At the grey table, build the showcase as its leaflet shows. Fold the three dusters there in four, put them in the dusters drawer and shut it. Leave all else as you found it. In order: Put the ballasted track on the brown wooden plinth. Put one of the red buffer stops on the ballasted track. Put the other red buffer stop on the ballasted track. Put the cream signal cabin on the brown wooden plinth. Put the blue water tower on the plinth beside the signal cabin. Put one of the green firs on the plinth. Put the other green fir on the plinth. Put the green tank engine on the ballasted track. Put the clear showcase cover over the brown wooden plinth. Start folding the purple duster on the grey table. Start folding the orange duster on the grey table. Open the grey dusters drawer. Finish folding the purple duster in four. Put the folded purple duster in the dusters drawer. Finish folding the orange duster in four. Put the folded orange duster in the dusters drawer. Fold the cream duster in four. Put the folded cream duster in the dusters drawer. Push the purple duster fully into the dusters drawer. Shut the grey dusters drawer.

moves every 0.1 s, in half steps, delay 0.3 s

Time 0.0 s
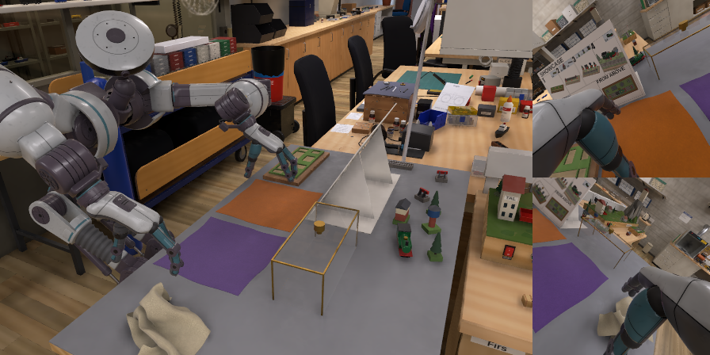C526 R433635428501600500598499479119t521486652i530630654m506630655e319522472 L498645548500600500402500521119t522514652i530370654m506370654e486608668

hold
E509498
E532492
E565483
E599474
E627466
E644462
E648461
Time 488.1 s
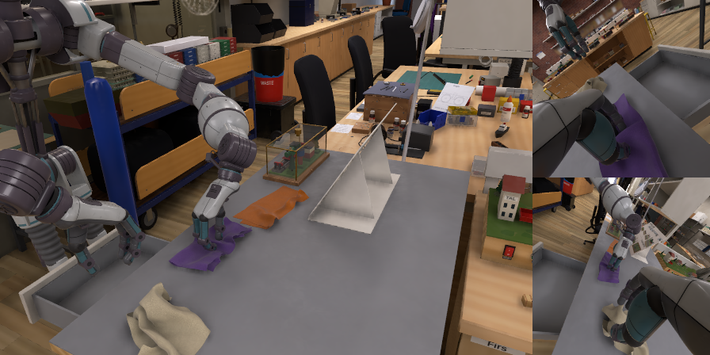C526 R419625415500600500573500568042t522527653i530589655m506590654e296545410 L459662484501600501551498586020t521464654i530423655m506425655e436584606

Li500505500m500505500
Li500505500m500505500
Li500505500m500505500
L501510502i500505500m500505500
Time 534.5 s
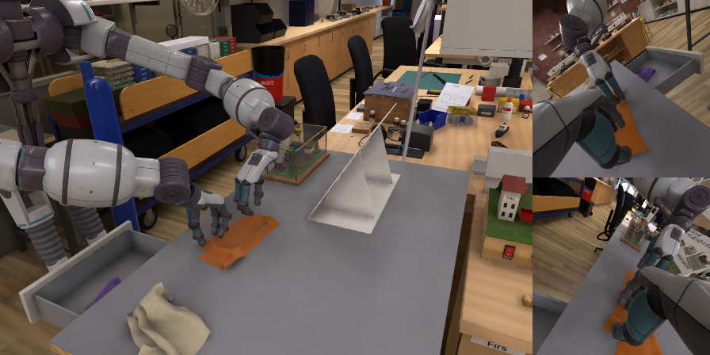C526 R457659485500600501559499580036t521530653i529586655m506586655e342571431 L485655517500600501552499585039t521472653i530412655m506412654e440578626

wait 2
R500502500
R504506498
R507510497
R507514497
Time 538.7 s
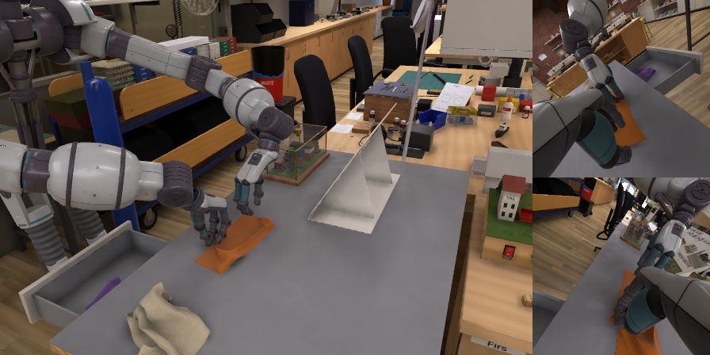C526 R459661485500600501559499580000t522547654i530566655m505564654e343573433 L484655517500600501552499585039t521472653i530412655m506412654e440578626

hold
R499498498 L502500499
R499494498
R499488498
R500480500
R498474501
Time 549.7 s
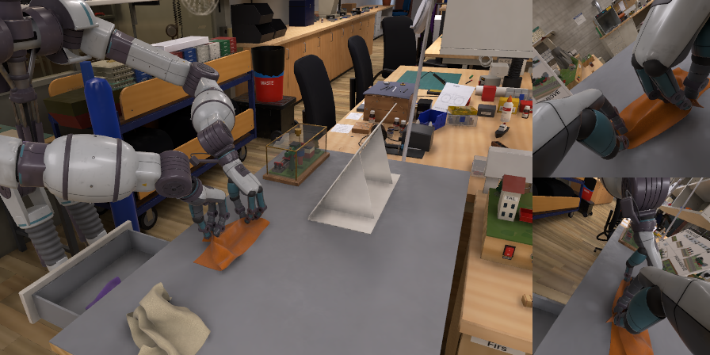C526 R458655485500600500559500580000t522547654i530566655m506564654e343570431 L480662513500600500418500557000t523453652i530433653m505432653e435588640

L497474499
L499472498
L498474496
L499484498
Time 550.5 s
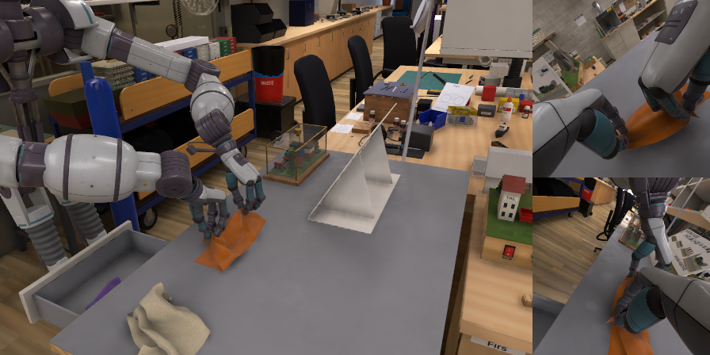C526 R458655485500600500559500580000t522547654i530566655m506564654e343570431 L480653513500600500418500557000t523453652i530433653m505432653e436585641

hold
hold
L500502500
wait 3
R502502499 L501506502
R505504497500498500500 L501510502
R507506497500496500500 L502514504
R507510497500494500500 L502516504
R507512497500494500500 L503520505
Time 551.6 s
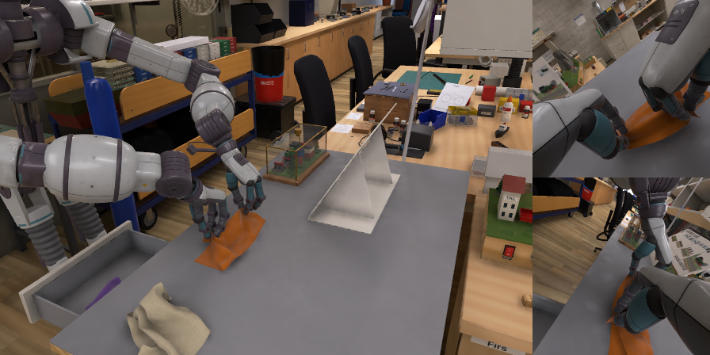C526 R459655485500600500559500581000t522547654i530566655m506564654e343570432 L480654513500600500418500557000t523453652i530433653m505432653e436585641

R507514497500494500500 L503522505e500500500
R506514495500494500500 L503520505
R507512497500494500500 L503518505
R505512497 L500518504501500502500
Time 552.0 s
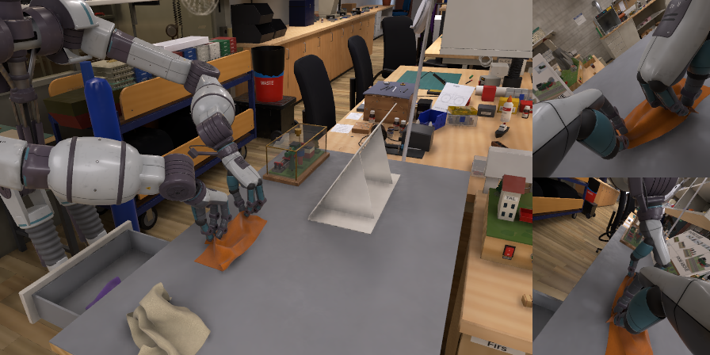C526 R460657484500600500556500583000t522547654i530566655m506564654e345572433 L480658514500600500418500557000t523453652i530433653m505432653e435586641

R502508499500498500500 L500514504
R501504497
hold
hold
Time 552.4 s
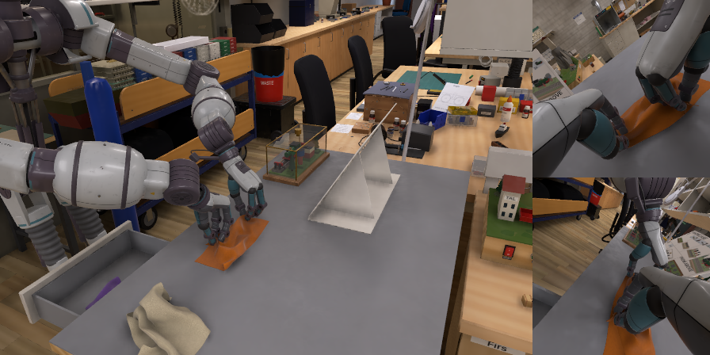C526 R461659484500600500553500585000t522547654i530566655m506564654e346574435 L480661514500600500418500557000t523453652i530433653m506433653e435587641

hold
R500502500
R500504500
R500506500
hold
Rt502521492i499487494m500495497 L498504501t500484494i499509496m501503499
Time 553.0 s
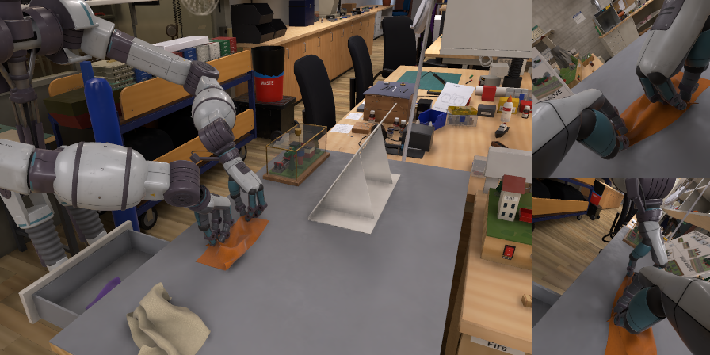C526 R461660483500600500553500585000t522548654i530566655m506564654e346574435 L480661515500600500418500557000t523453652i530433653m506433653e435587641

R499500498t501510496i499495497m500501499 Lt499492497i499503498m500499500
R499498498t500499499i500506500m500508501 Lt498502500i500496500m500495501
Rt500494500i500508500m500509501 Lt498506501i500494501m500494502
Rt500493501i500508500m500509501 Lt498506501i500494502m500494502
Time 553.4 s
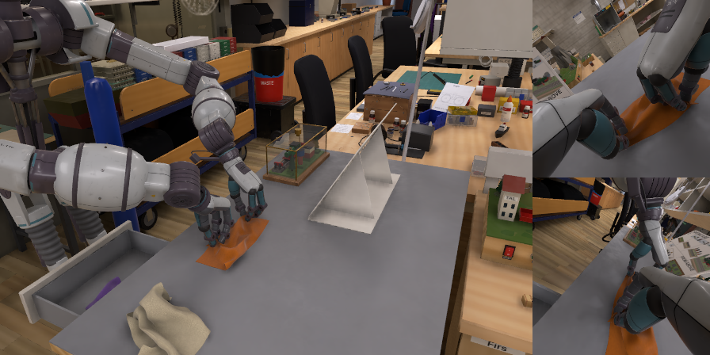C526 R461660483500600500553500585000t522548654i530566655m506565654e346574435 L480661515500600500418500557000t523453652i530432653m506432653e435587641

Rm500504500 Lt499505501
Rt500498500i500501500m500501500 Lt500502500m500499500
L498500501t501500500
R499502498 L498502501t500499500i500501500
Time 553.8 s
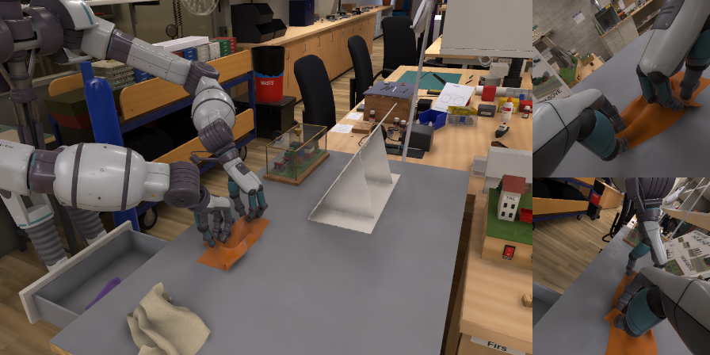C526 R461660483500600500553500585011t521543653i530574655m506575655e346574435 L480662515500600500418499557011t521458653i530426655m506426655e435587642

R498502496 L496504502
R498504496t500498500i500502500m500502500 L497504504t500502500i500498499m500498500
R498504496 L495504504t500502500
R497504495t500497500i500503500m500503500 Lt500503500i500497500m500497500
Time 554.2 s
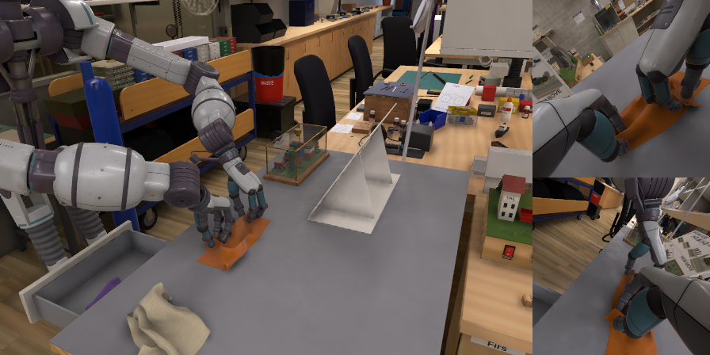C526 R461660483500600500553500585012t521542653i530574655m506575654e346574435 L480662515500600500418500557013t521459653i530425655m506426655e435587642

R497504495t500497500i500503500 L497504504t500503500i500496500m500497500
R496506495t500497500i500503500m500502500 L495504504t500503500i500496500m500496500
R496506495t500496500i500504500m500503500 L495504504t500504500i500495500m500495500
R497504495i500504500 L497504504i500496500m500495500
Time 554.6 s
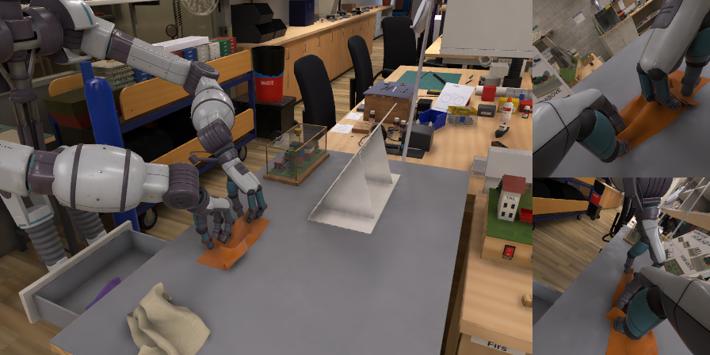C526 R461661482500600500553500585018t521539653i530578655m506578654e345574435 L479662515500600500418500557018t521461653i530423654m506423654e434587642

R497504495t500494500i500506500m500504500 L496502502t500505500i500495500m500494500
R497504495i500504500 L496502502t500505500i500495500m500495501
R497504495t501492500i500506500m500504500 L497502504t501507500i501494500m500494501
R497502495t501495500 L497502504t501506500i501494501m500494501
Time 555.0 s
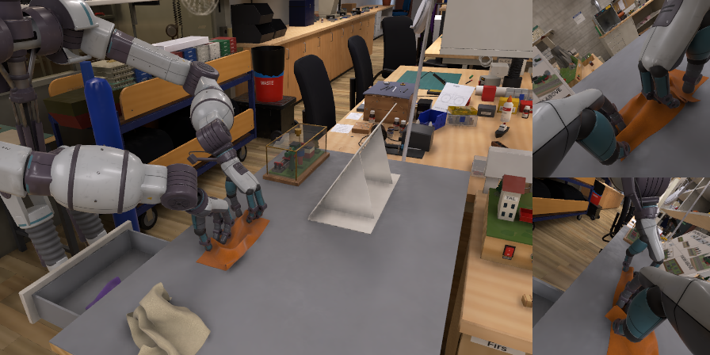C526 R460661481500600501553499585023t521536653i530581654m506580654e345575435 L478662516500600500418500557026t521464653i530418654m506418654e434588643

R497502495t500496500i500507500m500504500 L496502502t501506500i500494501m500494501
R497502495m500503500 L496502502t500504500i500494501m500493501
Rt500497500i500507500m500504500 L496502502t500502500i500495500m500494500
R500502496t500497500i500506501m500504500 L496502502t500502500i500494500m500493500
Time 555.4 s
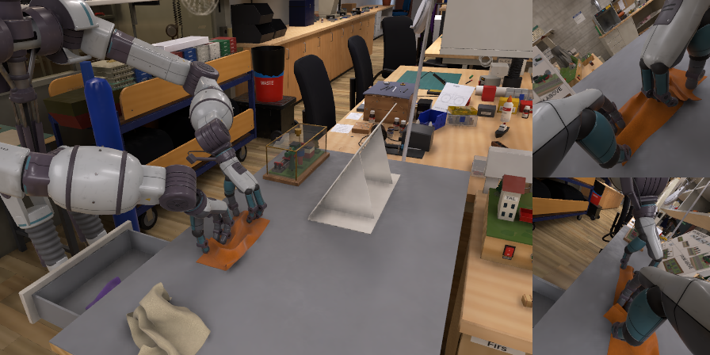C526 R459661480500600501553499585036t522529653i530587654m506585654e344575434 L477662517500600500418500557040t522472653i530412655m506412654e434588644

R500502496t500496500i500506501m500505500 L496502502
R497504495t500496501i500506501m500505500
R498504496t500496500i500506500m500504500 L498502501t500499500m500497500
R498504496t500497500i500506500 L500504500t500495500i500503500m500501500
